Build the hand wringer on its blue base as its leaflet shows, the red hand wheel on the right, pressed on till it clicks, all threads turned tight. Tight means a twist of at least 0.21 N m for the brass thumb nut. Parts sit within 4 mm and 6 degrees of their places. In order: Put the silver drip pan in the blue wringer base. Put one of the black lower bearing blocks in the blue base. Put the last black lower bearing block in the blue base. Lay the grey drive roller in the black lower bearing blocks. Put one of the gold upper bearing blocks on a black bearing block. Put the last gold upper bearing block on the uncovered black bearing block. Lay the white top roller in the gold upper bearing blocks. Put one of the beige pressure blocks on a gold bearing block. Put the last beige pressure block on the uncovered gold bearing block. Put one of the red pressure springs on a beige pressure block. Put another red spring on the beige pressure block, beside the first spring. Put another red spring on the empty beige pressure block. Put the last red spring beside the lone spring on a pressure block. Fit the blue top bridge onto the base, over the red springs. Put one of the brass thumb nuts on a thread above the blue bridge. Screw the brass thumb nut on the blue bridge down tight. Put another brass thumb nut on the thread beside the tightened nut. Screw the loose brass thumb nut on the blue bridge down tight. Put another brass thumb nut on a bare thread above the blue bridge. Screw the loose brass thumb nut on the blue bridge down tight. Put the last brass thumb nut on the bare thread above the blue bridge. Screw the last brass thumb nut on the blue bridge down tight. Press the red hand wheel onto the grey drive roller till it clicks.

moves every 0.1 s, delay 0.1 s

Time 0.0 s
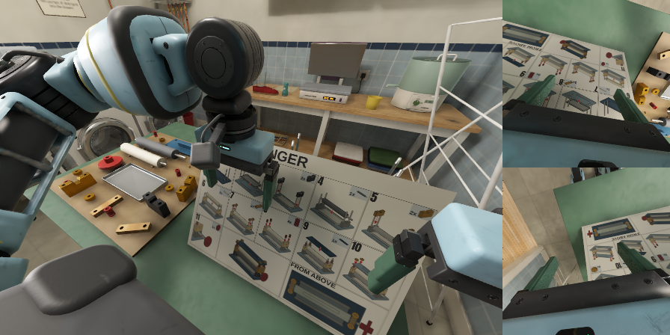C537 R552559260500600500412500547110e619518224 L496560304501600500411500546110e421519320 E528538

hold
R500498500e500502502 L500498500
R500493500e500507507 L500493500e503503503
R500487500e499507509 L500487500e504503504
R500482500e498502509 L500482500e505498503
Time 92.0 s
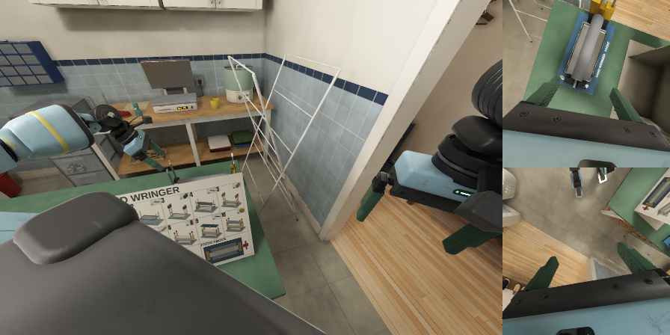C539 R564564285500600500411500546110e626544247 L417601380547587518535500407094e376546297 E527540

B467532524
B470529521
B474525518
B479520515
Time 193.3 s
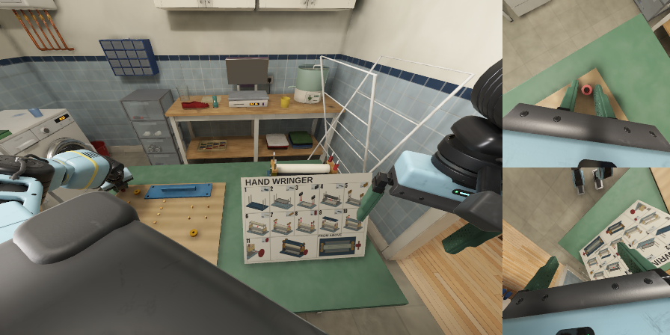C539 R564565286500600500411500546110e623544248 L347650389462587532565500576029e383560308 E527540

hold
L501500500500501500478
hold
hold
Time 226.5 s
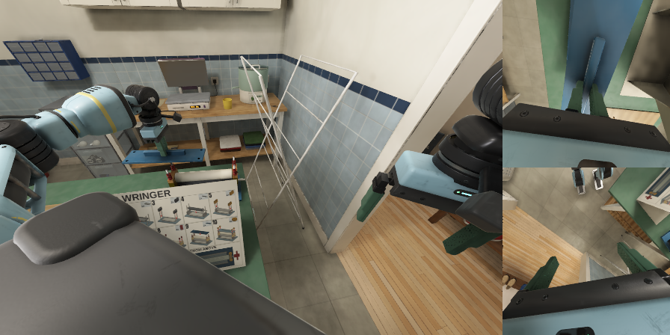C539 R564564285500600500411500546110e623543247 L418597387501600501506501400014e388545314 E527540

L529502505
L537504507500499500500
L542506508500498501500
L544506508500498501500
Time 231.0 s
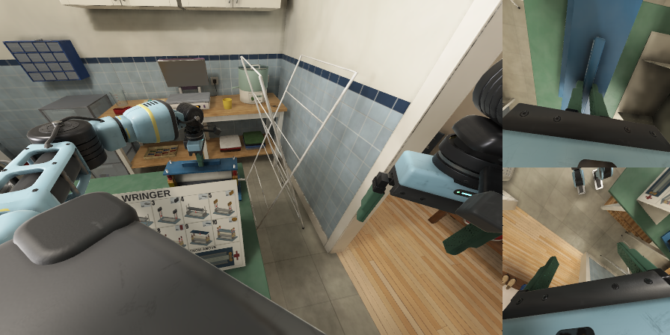C539 R564564285500600500411500546110e622543247 L451612389501600501512501401014e405550326 E527540

hold
hold
hold
hold
hold
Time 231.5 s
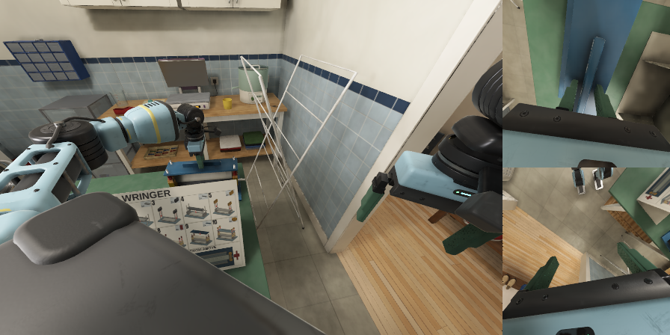C539 R564564285500600500411500546110e622544248 L451613389501600501512501401032e405551326 E527540

L496490497e495493497
L489480493500500500508
L475478486
L462483479499499500500
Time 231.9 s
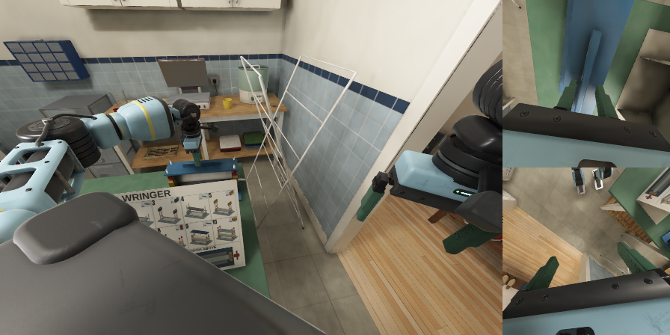C539 R564565285500600500411500546110e622543248 L448608387501600501512501401040e402548325 E527540

L454488475
L452493473499501500500
L452495473
L452495473
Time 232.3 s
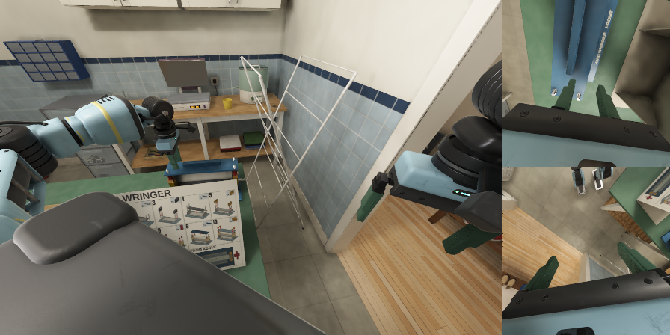C539 R564565285500600500411500546110e623544248 L428603377501600501512501401040e387547313 E527540

L452496473
L451497472499501500500
L451497472
L452498472
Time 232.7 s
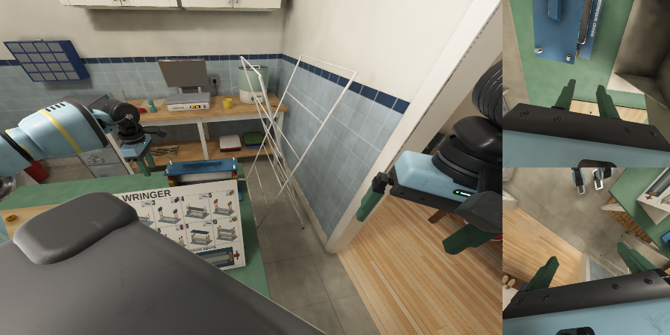C539 R564565285500600500411500546110e622544248 L404601364501600501511501401040e371548293 E527540

L453500471e481506459
L453501470e484508460
L454503468e487507461
L456504467e489504460
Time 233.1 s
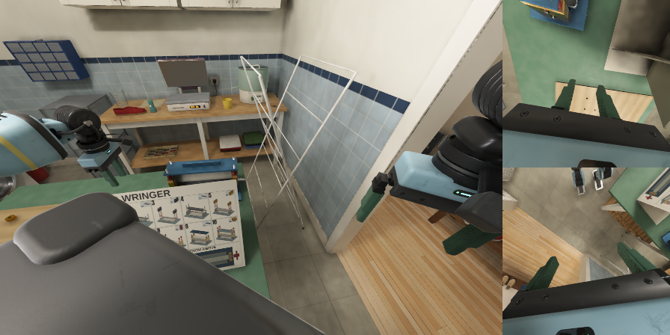C539 R564564285500600500411500546110e622544248 L386601353500600501511501401040e365550280 E527540

L457508466499500500500e492504461
L457508465e494504461
L458510464e496503461
L459511464e498503462
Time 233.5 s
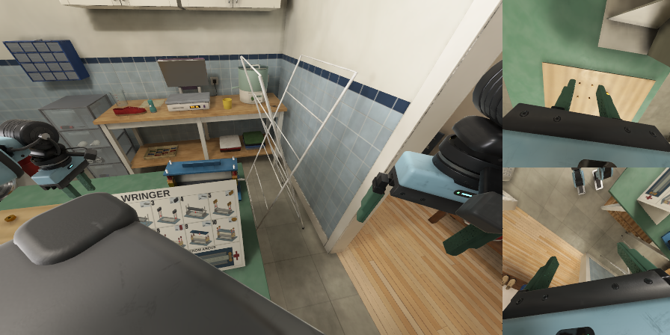C539 R564564285500600500411500546110e622543247 L365605336500600501511501401040e361552258 E527540

L461514463e500503464
L462516462500499499500e501503466
L463517461e502504467
L464518461e504504470
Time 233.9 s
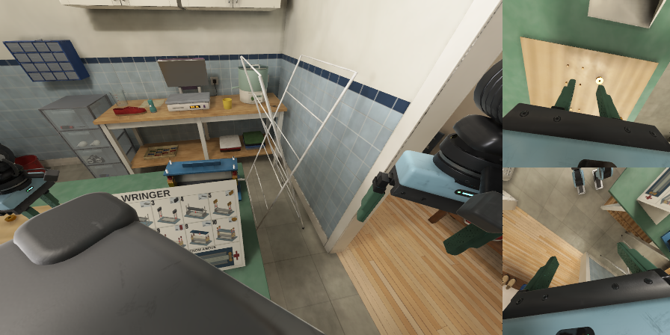C539 R564564285500600500411500545110e622543248 L348612320501600501511501401040e362554243 E527540

L466519460499499501500e505505472
L467520460e506505474
L468521460500499500500e506506476
L469523460e506507479
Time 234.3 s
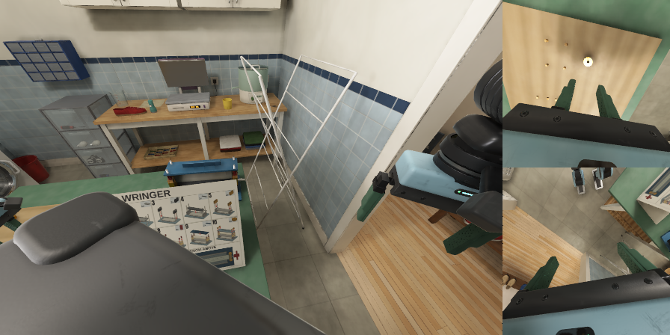C539 R564564285500600500411500546110e622543247 L335619305500600500512500401040e363556234 E527540

L470523460500499500500e506508481
L469523459500498500500e506509485
L469523460e506509488
L470523460500499500500e505510491
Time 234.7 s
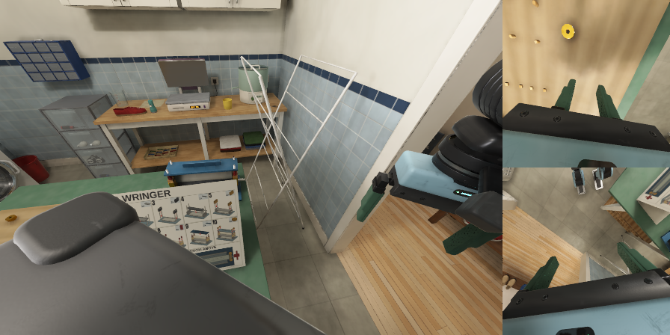C539 R564564285500600500411500546110e622543247 L322629287501600500514500401040e366559226 E527540

L470523460e503511495
L470523461500499501500e502512499
L471524463499498501500e502513504
L474522466e500514508
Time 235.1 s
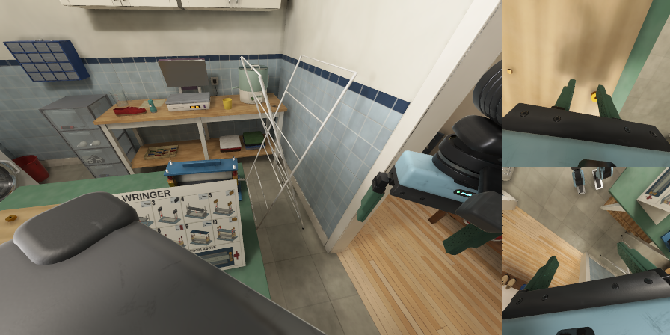C539 R564564285500600500411500546110e622543248 L309639270501600501516500401040e368564224 E527540

L481518476500499501500
L488513486500499501500
L495507494
hold
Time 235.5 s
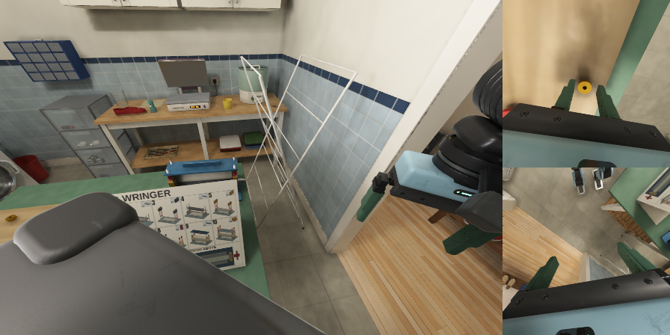C539 R564564285500600500411500546110e622543248 L301646261500600500518500402040e368569227 E527540

L500500500
hold
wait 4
L500501501
hold
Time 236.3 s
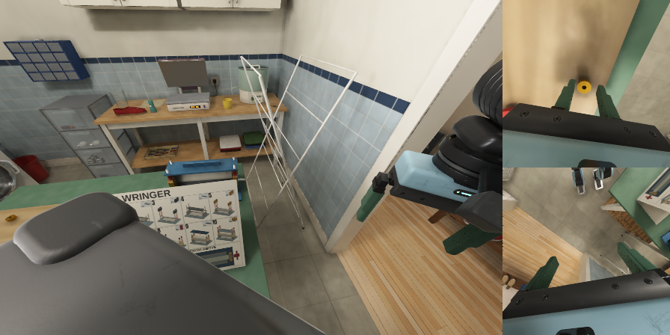C539 R564564285500600500411500546110e622544248 L301647261500600500518500402040e368569228 E527540

hold
hold
L496505501500499500500
L494510501
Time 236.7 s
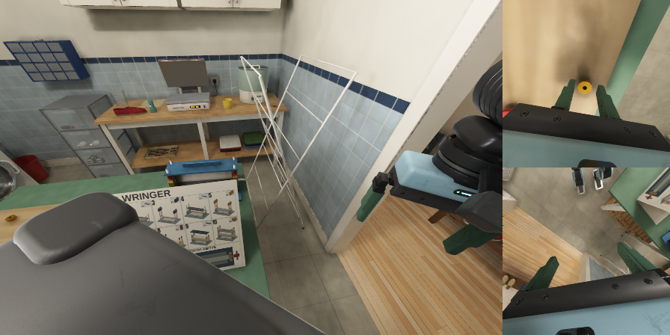C539 R564564285500600500411500546110e622543248 L301647261500600500518500402040e368569228 E527540

L495511502500499500500
L498510501
hold
L500502499
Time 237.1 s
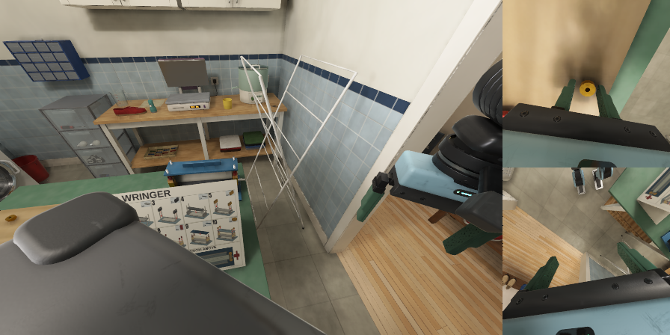C539 R564564285500600500411500546110e622544248 L300652262500600500519500402040e367572232 E527540

hold
hold
L500500501500500500476
hold
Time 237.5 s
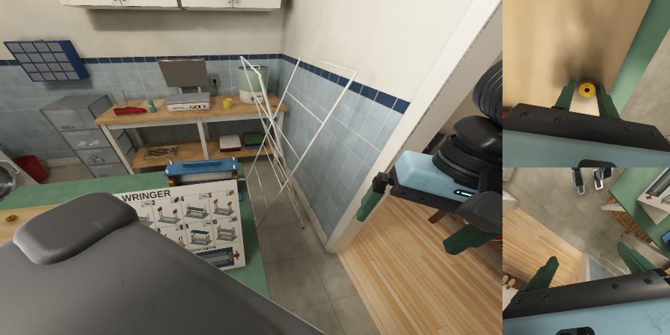C539 R564564285500600500411500546110e622544248 L299652262500600500519500402040e367573233 E527540

hold
hold
L500499500
L500493500
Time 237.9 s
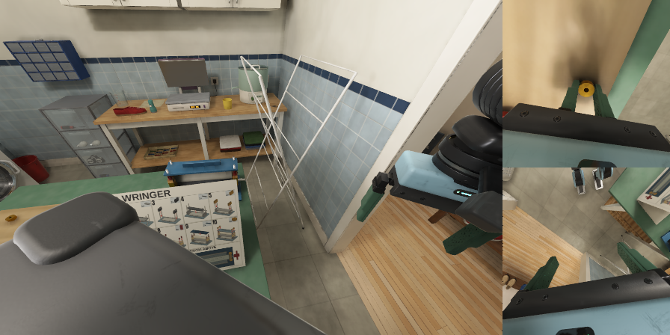C539 R564564285500600500411500546110e622544248 L299652262500600500519500402027e367573233 E527540

L500486500
L500480499
L500477499
L500481499
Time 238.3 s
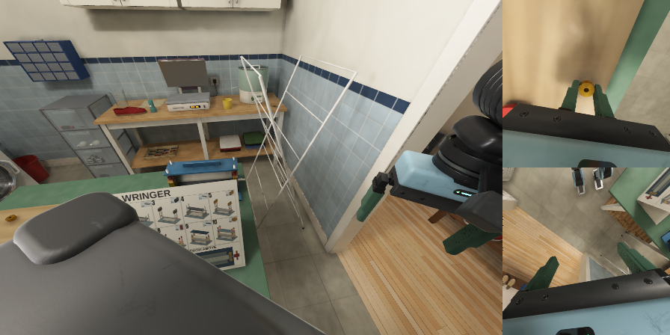C539 R564564285500600500411500546110e622543248 L299645262500600500519500402027e367569230 E527540

L500487500
L500494501
hold
hold
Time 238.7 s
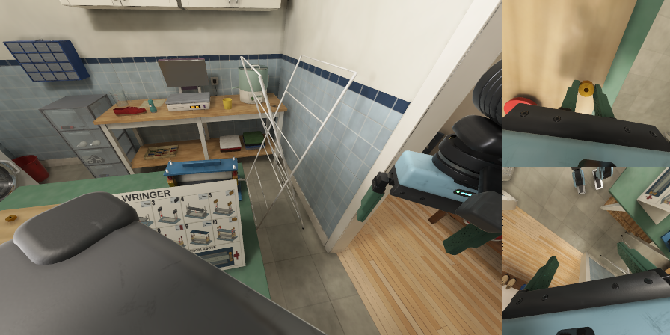C539 R564564285500600500411500546110e622543248 L300640262500600500519500402027e367566228 E527540

hold
L503490504500499500500
L508480511
L517475522500499500500e501488490
L524475532e502489491
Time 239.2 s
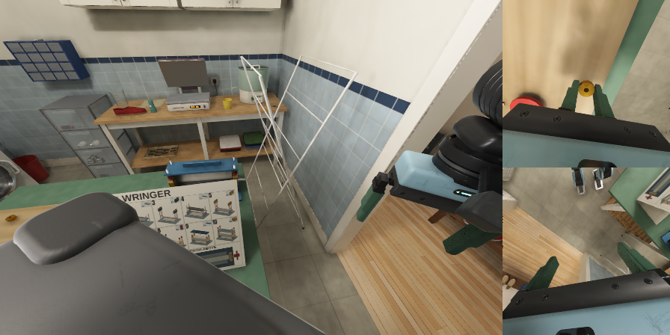C539 R564564285500600500411500546110e622543248 L301636264500600500520500402027e367563227 E527540

L529477539500499500500
L531480543
L533483544e497491507
L533485544e496495510
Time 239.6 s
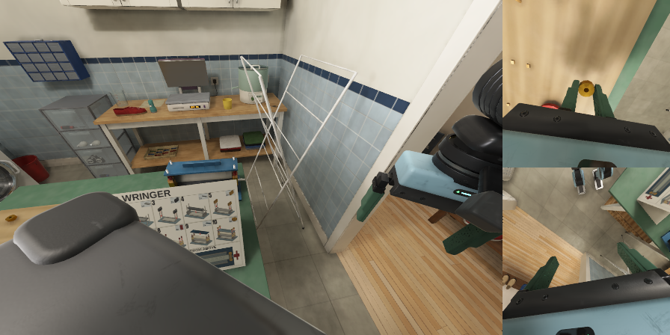C539 R564564285500600500411500546110e622543248 L313626280499600500521500402027e366557225 E527540

L533486544e495495514
L533486544e494495518
L532488544500501500500e495496521
L533488545e495497523
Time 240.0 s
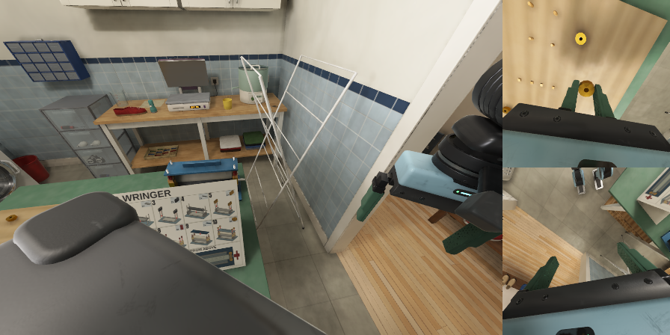C539 R564565285500600500411500546110e622544248 L327620298500600500521500402027e364555231 E527540

L534489544e495497526
L535489544e495497529
L535490543500501500500e496497532
L537490542e497498533
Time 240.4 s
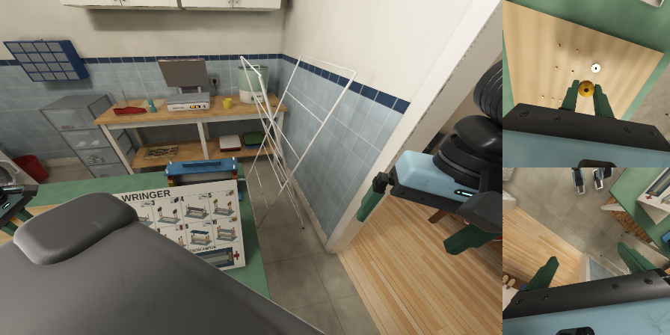C539 R564564285500600500411500546110e622543248 L342615317500600500520500402027e362554242 E527540

L538491540e499498534
L539490540e501498536
L540492539500501500500e502498536
L541491538501501500500e504497537
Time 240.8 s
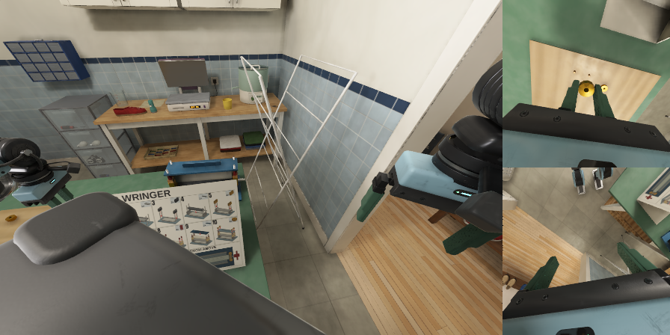C539 R564564285500600500411500546110e622544248 L359611334500600500519500402027e361552257 E527540

L542492537e506496538
L544495535500501500500e509497541
L545492535501501500500e510497538
L545494532
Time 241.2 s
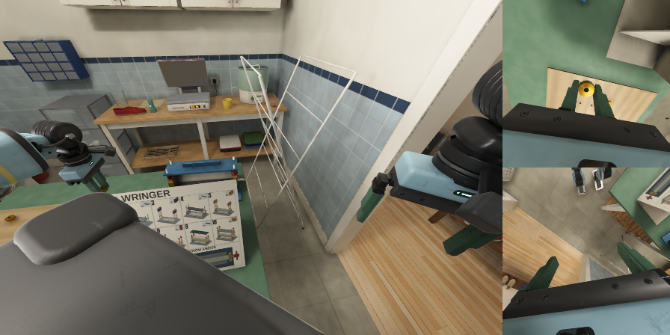C539 R564564285500600500411500546110e622543247 L380607352500600500518500402027e365551278 E527540

L546495531500501500500
L548495530500501500500
L549495529
L549496528501501500500
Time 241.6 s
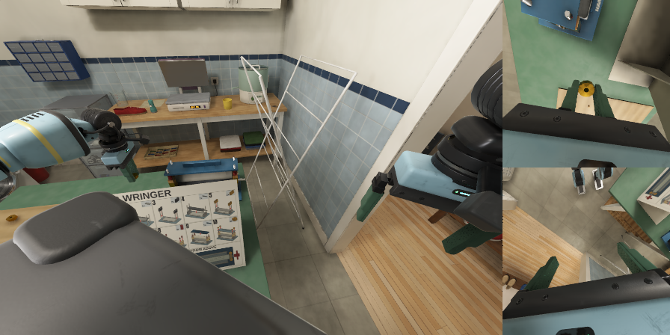C539 R564565285500600500411500546110e622544248 L398606364500600500517500401027e370549292 E527540

L550497526
L551497524
L552497523500501500500
L551498523
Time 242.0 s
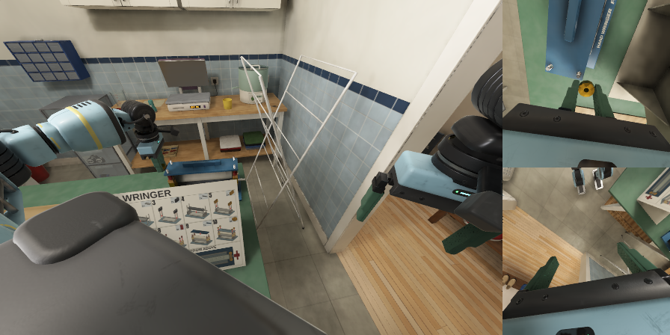C539 R564565285500600500411500546110e622544248 L422604376500600500516500401027e385548311 E527540

L551498522501501500500e536495533
L552498522e538494530
L552497522501501500500
L553497522
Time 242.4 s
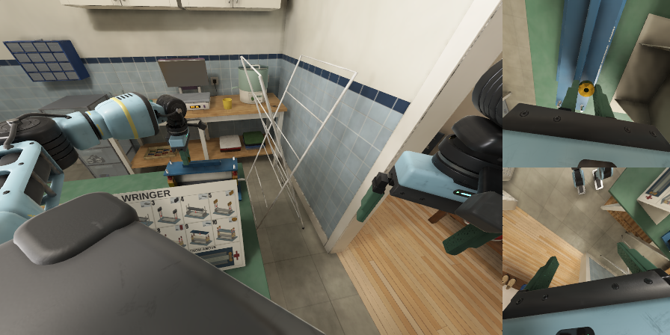C539 R564564285500600500411500546110e622544248 L442604384500600500515500401027e396546321 E527540

L552499522
L552500522501501501500
L549501521
L545501519501501500500
